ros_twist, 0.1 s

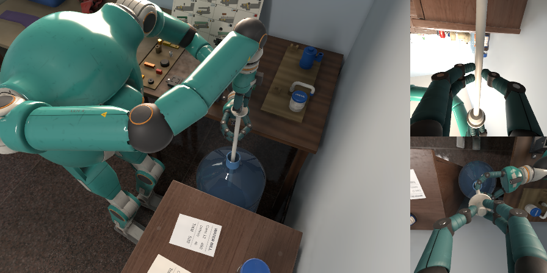R 435 157 317, -1 1 -100, -16 99 1, 8, tips 0 -10 145, 12 15 146, -12 14 146. L 433 163 162, 42 -91 2, 91 42 0, 8, tips 0 13 145, 12 -13 146, -12 -13 146. Base. Camera 620 -383 963, -28 51 -82, 88 48 0

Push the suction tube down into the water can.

right_twist: {linear: {x: 0.000, y: 0.000, z: 0.000}, angular: {x: 0.00, y: 0.00, z: 0.00}}
right_gripper: {position: 0.000}
right_thumb: {thumb_x: 0.000, thumb_y: 0.000, thumb_z: 0.000}
right_index: {index_x: 0.000, index_y: 0.000, index_z: 0.000}
right_middle: {middle_x: 0.000, middle_y: 0.000, middle_z: 0.000}
left_twist: {linear: {x: -0.002, y: 0.004, z: 0.001}, angular: {x: 0.00, y: 0.00, z: 0.00}}
left_gripper: {position: 0.000}
left_thumb: {thumb_x: 0.000, thumb_y: 0.058, thumb_z: 0.027}
left_index: {index_x: 0.000, index_y: -0.044, index_z: 0.019}
left_middle: {middle_x: 0.000, middle_y: -0.043, middle_z: 0.018}
cmd_vel: {linear: {x: 0.000, y: 0.000}, angular: {z: 0.00}}
